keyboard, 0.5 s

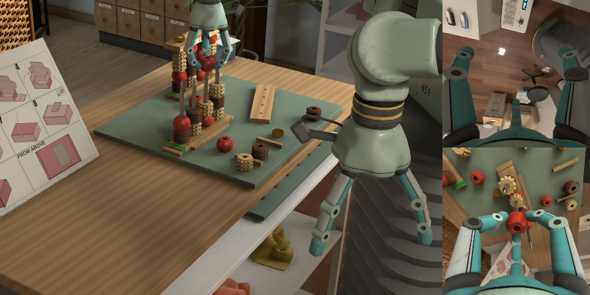R -13 626 1581, 0 100 0, 10 0 -100, 33, tips 0 -24 146, 22 12 146, -22 13 146. L 198 516 760, 0 100 0, -19 0 98, 142, tips 0 82 147, 71 -41 147, -71 -41 147. Base. Camera 826, 2 48 88, 100 -3 0

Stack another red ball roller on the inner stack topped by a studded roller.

R> a1 f35 e1 x15
